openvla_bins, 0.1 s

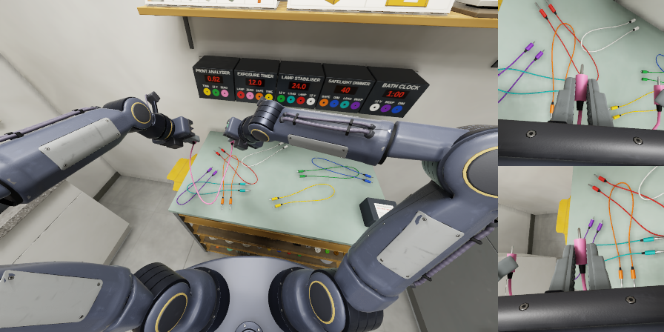R -52 -89 566, -42 3 91, 86 32 38, 12. L -188 -90 565, 31 7 95, 93 -23 -29, 12. Base. Head 0 50. Camera 740, 0 -64 -77

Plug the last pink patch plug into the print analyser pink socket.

128 128 128 128 128 128 0 128 128 128 128 128 128 0 136 141 119 128 128
